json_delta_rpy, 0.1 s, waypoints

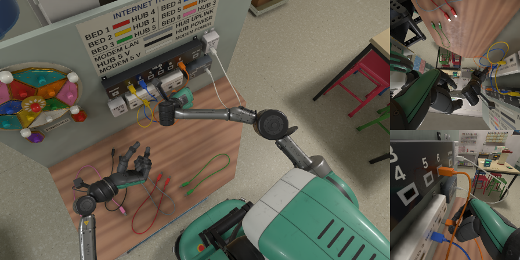R 672 -33 225, 57 -5 -82, -4 -100 3, 3, tips 16 34 124, 16 58 125, 7 45 63, -10 43 56, -22 42 50. L 497 202 353, 52 -81 26, 38 49 78, 17, tips 15 -25 125, 15 -69 126, 6 -44 75, -10 -40 66, -22 -39 60. Base. Camera 238 261 1099, 28 -29 -92, -55 -83 9

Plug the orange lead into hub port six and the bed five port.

{"right": {"position": {"x": 2.5, "y": 0.4, "z": 1.1}, "rotation": {"roll": 0.1, "pitch": 0.3, "yaw": 1.1}, "grip": 0.00, "thumb": {"thumb_x": 3.4, "thumb_y": 27.6, "thumb_z": -11.8}, "index": {"index_x": 6.1, "index_y": -29.2, "index_z": -14.1}, "middle": {"middle_x": 0.0, "middle_y": 0.1, "middle_z": 0.0}, "ring": {"ring_x": -0.1, "ring_y": -0.6, "ring_z": 0.3}, "little": {"little_x": 0.6, "little_y": -0.4, "little_z": 0.3}}, "left": {"position": {"x": -0.2, "y": 0.1, "z": -0.2}, "rotation": {"roll": -0.3, "pitch": 0.1, "yaw": -0.4}, "thumb": {"thumb_x": 0.1, "thumb_y": 0.3, "thumb_z": 0.1}, "index": {"index_x": -0.1, "index_y": -0.3, "index_z": 0.0}, "middle": {"middle_x": -0.1, "middle_y": 0.0, "middle_z": 0.0}, "ring": {"ring_x": 0.0, "ring_y": 0.1, "ring_z": 0.0}, "little": {"little_x": 0.2, "little_y": 0.0, "little_z": 0.1}}, "base": {"forward": 0.2, "left": 0.0, "turn_left": 0.0}}
